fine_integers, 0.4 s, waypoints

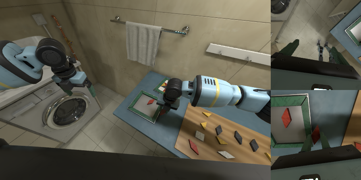R 461 -154 845, 0 -1 -100, -30 -95 1, 29. L 432 286 1011, 0 0 -100, 0 -100 0, 110. Base. Camera 170 5 1355, 66 4 -75, 7 -100 0
46107,-15432,84483,30988,-4736,84,2857,43219,28633,101062,-31411,-3,-7,11000,0,0,0

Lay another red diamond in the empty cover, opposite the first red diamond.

48984,-7001,84443,30717,-6604,104,2274,43204,28642,101059,-31418,-3,-3,11000,-17,-8,-1
